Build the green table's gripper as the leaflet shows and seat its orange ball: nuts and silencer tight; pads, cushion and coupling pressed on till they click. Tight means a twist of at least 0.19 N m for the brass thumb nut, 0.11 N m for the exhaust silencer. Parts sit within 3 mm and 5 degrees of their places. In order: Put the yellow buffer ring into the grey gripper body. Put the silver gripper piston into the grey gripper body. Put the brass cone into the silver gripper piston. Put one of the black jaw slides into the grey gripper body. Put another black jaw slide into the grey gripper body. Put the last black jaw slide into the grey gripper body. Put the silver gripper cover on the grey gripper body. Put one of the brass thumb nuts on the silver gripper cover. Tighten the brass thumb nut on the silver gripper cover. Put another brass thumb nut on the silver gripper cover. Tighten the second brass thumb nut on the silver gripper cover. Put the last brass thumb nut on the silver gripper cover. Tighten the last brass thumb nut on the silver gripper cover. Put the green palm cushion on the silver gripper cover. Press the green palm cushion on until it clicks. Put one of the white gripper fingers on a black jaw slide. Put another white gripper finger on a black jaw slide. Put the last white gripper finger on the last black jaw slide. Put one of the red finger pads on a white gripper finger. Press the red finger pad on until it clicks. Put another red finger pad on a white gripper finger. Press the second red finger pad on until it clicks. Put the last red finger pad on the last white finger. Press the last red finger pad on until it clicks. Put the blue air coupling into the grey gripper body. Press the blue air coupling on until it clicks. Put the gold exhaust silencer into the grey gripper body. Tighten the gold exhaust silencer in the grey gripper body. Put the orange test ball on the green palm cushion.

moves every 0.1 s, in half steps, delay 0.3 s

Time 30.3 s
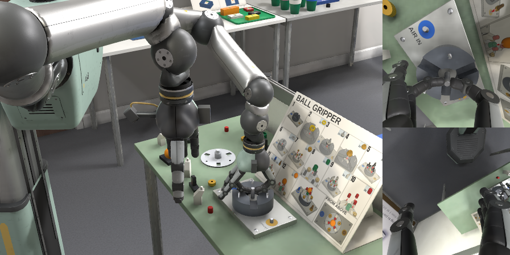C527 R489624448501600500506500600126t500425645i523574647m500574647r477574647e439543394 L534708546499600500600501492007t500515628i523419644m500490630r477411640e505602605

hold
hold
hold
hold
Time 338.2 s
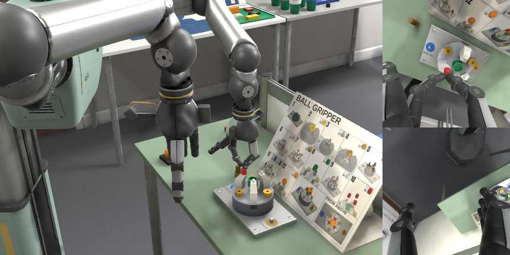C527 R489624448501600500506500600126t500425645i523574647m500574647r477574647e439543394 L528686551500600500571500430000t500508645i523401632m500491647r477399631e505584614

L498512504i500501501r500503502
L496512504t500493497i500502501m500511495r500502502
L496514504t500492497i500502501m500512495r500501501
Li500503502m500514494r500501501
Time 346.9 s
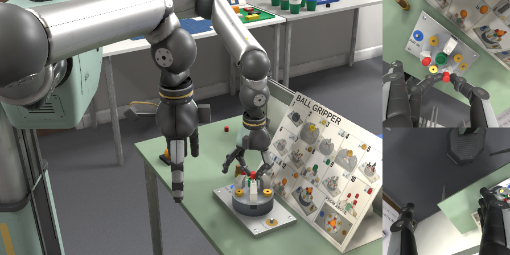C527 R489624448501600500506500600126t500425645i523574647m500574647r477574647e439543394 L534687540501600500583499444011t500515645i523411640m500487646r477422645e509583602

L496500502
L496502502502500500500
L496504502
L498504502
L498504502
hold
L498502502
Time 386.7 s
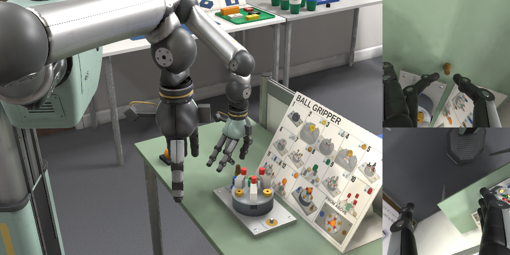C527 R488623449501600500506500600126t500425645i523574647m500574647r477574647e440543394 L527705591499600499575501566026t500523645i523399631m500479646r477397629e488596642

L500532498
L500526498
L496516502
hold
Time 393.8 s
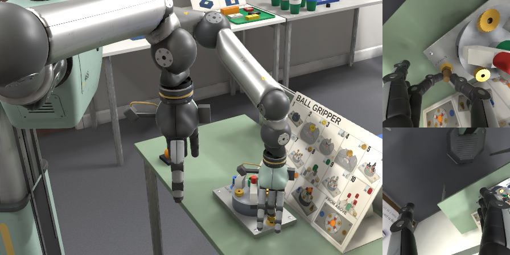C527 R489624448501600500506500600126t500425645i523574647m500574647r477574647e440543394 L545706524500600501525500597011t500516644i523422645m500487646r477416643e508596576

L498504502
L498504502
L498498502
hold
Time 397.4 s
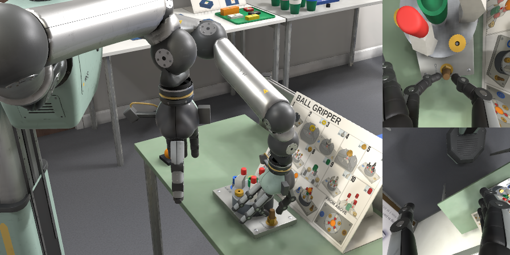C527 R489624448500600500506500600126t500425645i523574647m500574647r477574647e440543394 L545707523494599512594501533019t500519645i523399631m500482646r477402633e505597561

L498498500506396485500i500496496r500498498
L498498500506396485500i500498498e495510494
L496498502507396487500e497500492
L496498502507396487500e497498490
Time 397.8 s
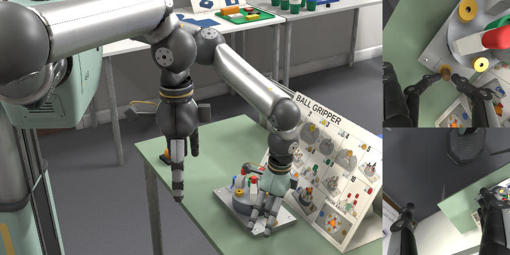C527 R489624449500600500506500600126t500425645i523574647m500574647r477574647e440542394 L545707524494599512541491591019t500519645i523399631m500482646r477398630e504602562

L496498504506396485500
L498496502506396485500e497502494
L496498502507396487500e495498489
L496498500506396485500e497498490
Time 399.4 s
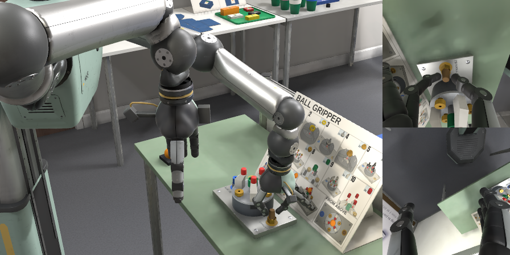C527 R488624448501600500506500600126t500425645i523574647m500574647r477574647e440543394 L545708524494599513402497480019t500519645i523397629m500483646r477397629e503606562

Lt500498499m500503499
Lt500493497i500504504m500509496r500504504
L496500502498508500500t500489495i500506505m500515493r500506505
L496500502496542504500t500488495i500506505m500516493r500506505
L498498502495578511500i500506505m500516493r500506505e501476490
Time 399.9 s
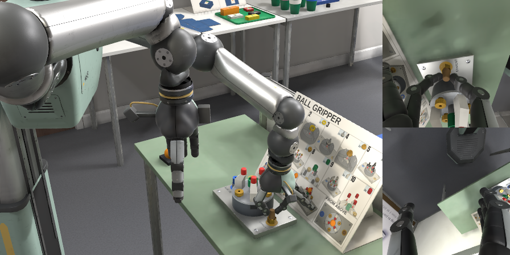C527 R489624448501600500506500600126t500425645i523574647m500574647r477574647e440543394 L545707524494599513402497480012t500516645i523397629m500486646r477397629e503606563

L498498502493594513500i500506505r500506505
L496498502493598513500i500507505r500507505
L496498504494598515500
L496498504494598515500
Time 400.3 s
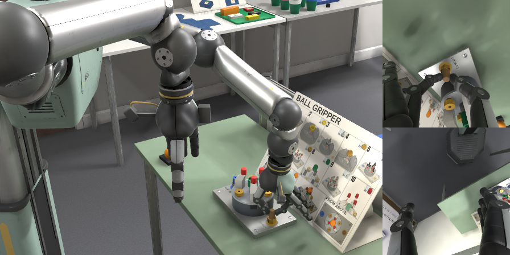C527 R489624448501600500506500600126t500425645i523574647m500574647r477574647e440543394 L545708524494599513402492520010t500515645i523404635m500487646r477404635e503604563

L496498502493598513500i500505503r500505503
L496498504493598513500
L496496504495598513500i500505503m500515494r500505503
L496498504495598513500e496500486
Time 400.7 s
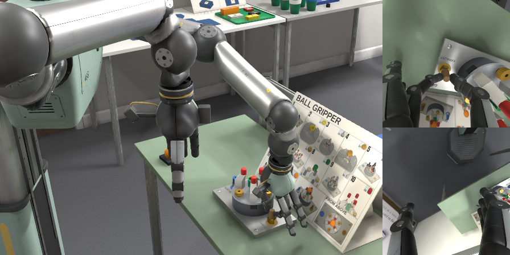C527 R489624448500600500506500600126t500425645i523574647m500574647r477574647e440543394 L545708524494599512444486581010t500515645i523411639m500487645r477411640e504600562

L498498502494596515500
L498498504494598515500e495506489
L496498502493598513500e497508492
L496498502495596513500e495508490
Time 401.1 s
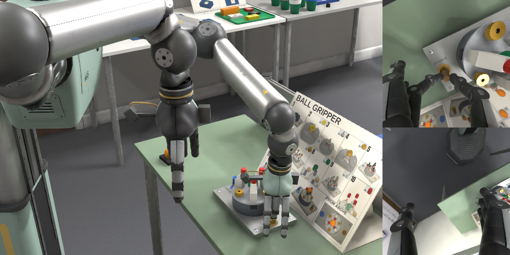C527 R489624448501600500506500600126t500425645i523574647m500574647r477574647e440542394 L545708524494599513515488598010t500515645i523416642m500487645r477416643e504597561

L496498502495600513500e495506490
L496498502493598513500
L496498502494598515500e495502492
L496498502495592513500e495510492
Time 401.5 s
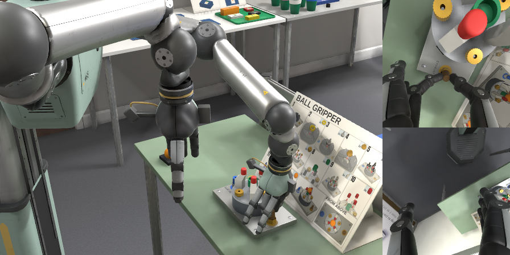C527 R489624448500600500506500600126t500425645i523574647m500574647r477574647e440543394 L545708524494599514579497561010t500514644i523416643m500487646r477416643e504598560

L496498502497556508500
hold
hold
L496498502500500500500
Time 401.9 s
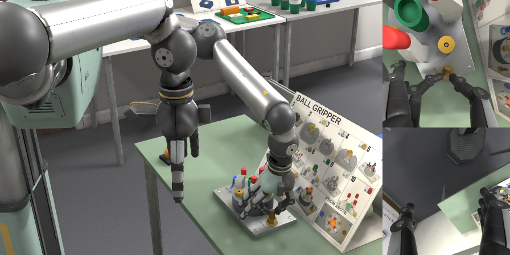C527 R489624448500600500506500600126t500425645i523574647m500574647r477574647e440542394 L545708524494599514600506497010t500514644i523416643m500487646r477416643e504598560

hold
Lt500492497i500501500m500512495r500501500
Lt500497499m500504499
Lt500501500i500499500m500499500r500499500
hold
Lt500501500
Lt500501500m500499500
Lt500502500i500500499m500498500r500500499
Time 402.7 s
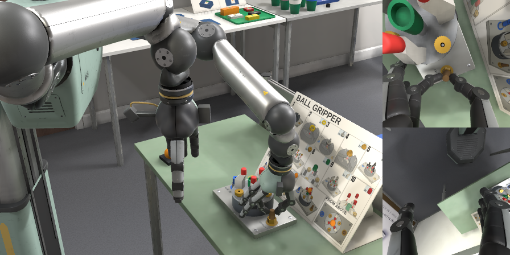C527 R489624448501600500506500600126t500425645i523574647m500574647r477574647e440542394 L545708524494599514600507494012t500515644i523416643m500485646r477416643e504598559

Li500501500r500499499
Lm500499500r500500499
hold
Lt500501500i500491495r500492495
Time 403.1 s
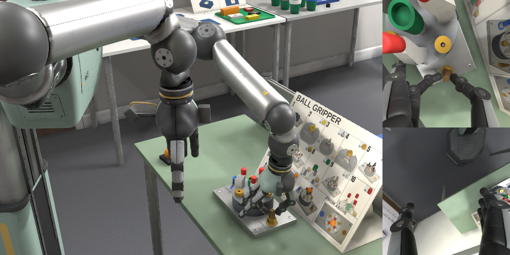C527 R489624448501600500506500600126t500425645i523574647m500574647r477574647e440542394 L545708524494599514600507494016t500517645i523416643m500484646r477416643e504598559

Lt500502500i500488492m500499500r500488492
L496498502500492498500i500490493r500487491
L496498502501454492500i500495496r500490492
L494500505502412486500i500495496r500493494
L496500504504394485500i500495496r500495496
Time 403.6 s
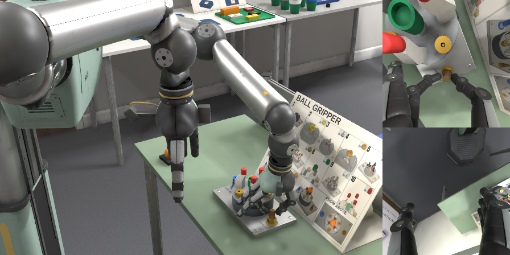C527 R489624448501600500506500600126t500425645i523574647m500574647r477574647e440542394 L545708524494599514600507494017t500518645i523408638m500483646r477409638e504598559

L498498504504390485500
L496498502506390485500
L496498504506390485500i500496497e498512496
L496498502506390485500i500496497e499500492
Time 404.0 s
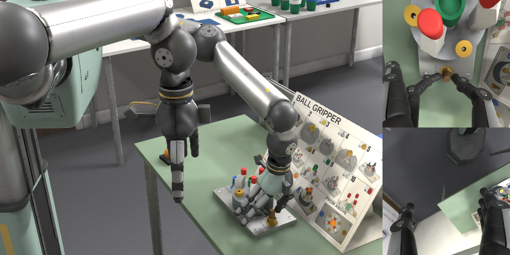C527 R489624448501600500506500600126t500425645i523574647m500574647r477574647e440542394 L545708525494599513588499548019t500519645i523406636m500482646r477399630e504601563

L498498502506390485500i500496497e497500492
L496498500506390485500i500496496e497502490
L496498502506390485500i500496496
L498498502506390485500e497502490
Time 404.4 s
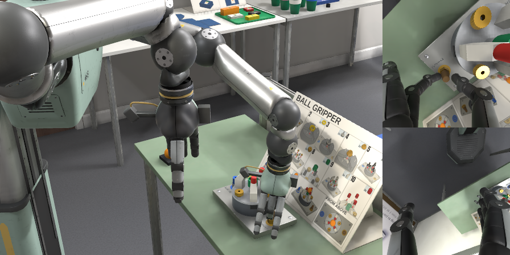C527 R489624448501600500506500600126t500425645i523574647m500574647r477574647e440542394 L545708525495599513522489597019t500519645i523403634m500482646r477397629e504603564

L496498504507390487500e497496488
L496496502506390485500e499498490
L498498502506388485500
L498498502506388485500e493512493
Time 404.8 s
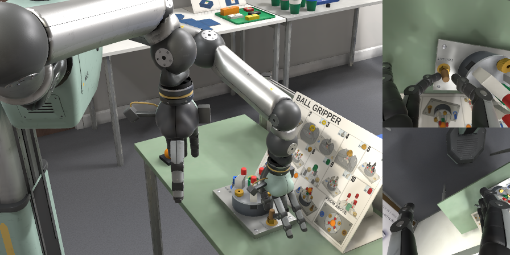C527 R489624448501600500506500600126t500425645i523574647m500574647r477574647e440543394 L545708525495599513441486580019t500519645i523398630m500482646r477397629e504604563

L496498502507398487500
L496498502503438492500
L496498502500480496500
L496498504500496498500
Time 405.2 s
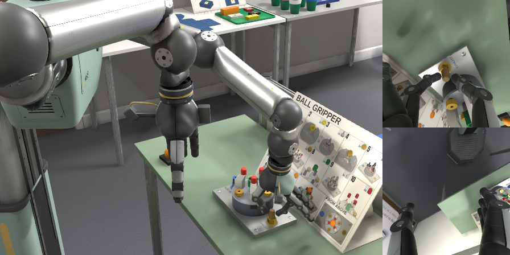C527 R489624448501600500506500600126t500425645i523574647m500574647r477574647e440543394 L545708524494599513401493508019t500519645i523398629m500482646r477397629e503605562

hold
hold
L498498500t500499500m500501500
Lt500496500m500504500
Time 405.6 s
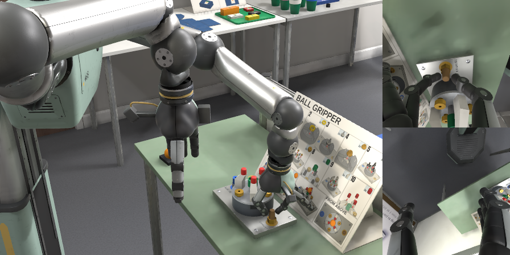C527 R489624448500600500506500600126t500425645i523574647m500574647r477574647e440543394 L545708525494599513402497480019t500519645i523398629m500482646r477397629e503606563

L498498500
Lt500496500m500505500
Lt500496500m500500501
Lt500499500m500501500
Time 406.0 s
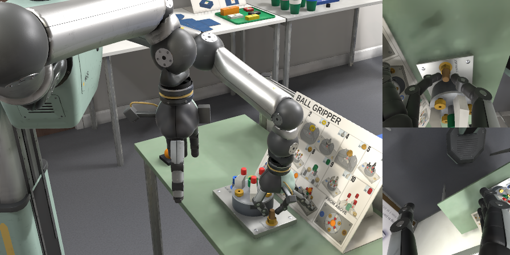C527 R489624448501600500506500600126t500425645i523574647m500574647r477574647e440543394 L545708524494599513402497480016t500518645i523398629m500484646r477397629e503606563

Lt500496499i500502502m500508497r500501501
L496498504500508500500t500492496i500505504m500515493r500505504
L496498502497542506500t500489495i500506505m500519491r500506505
L496498502495578511500i500506505m500518492r500506505
L496496502493594513500i500506505r500506505
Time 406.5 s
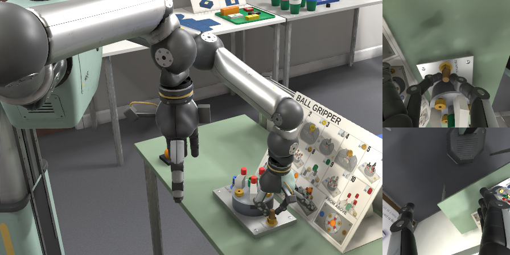C527 R489624448501600500506500600126t500425645i523574647m500574647r477574647e440543394 L545708524494599513402497481012t500515645i523398630m500486647r477398630e503606562

L496496502493598513500i500507505r500506505
L496496502493598513500i500507504r500507505e505480487
L496496502495596513500i500507504
L496496502495598513500i500507504m500517493
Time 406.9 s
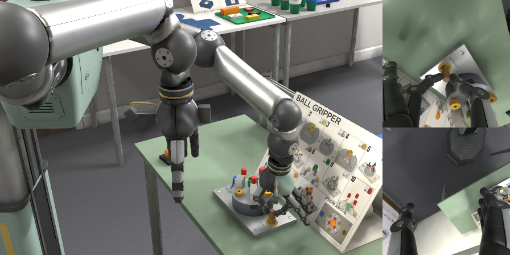C527 R489624448500600500506500600126t500425645i523574647m500574647r477574647e440543394 L545708524494599513408490538010t500515644i523406636m500487646r477405636e503604562

L496496502494598515500i500507504r500503502
L496496502494598515500i500507504
L496496502493598513500i500507503e499496494
L496498502493598513500e498506496
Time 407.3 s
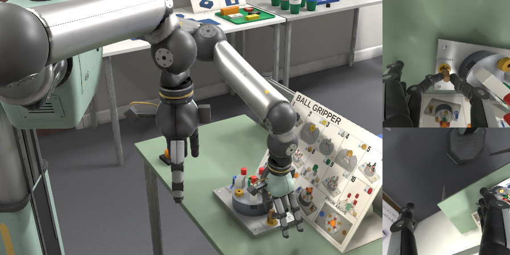C527 R489624448500600500506500600126t500425645i523574647m500574647r477574647e440543394 L545708524495599513460486591010t500515644i523414641m500487646r477411640e504599561

L498498504493596513500
L498496502495598513500e497502488
L498496502495598513500e495508492
L498498502493598513500e498506496
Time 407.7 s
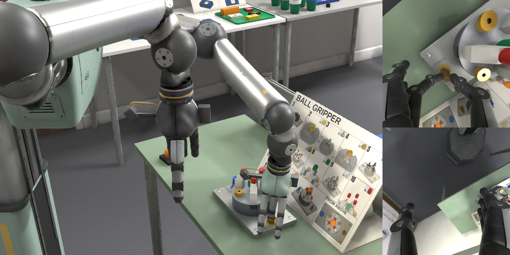C527 R489624448500600500506500600126t500425645i523574647m500574647r477574647e440543394 L545708524494599513534490594010t500515644i523422645m500487646r477413641e505598561

L496498502493598513500
L496498502495598513500e497504492
L496498502495592513500e495512494
L496498502497556508500
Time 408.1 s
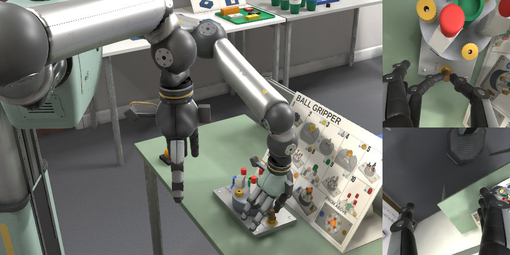C527 R489624448501600500506500600126t500425645i523574647m500574647r477574647e440543394 L545708524495599513589499546010t500515644i523423645m500487646r477413641e505597561

L496498502498520502500
hold
hold
Lt500492497m500513495
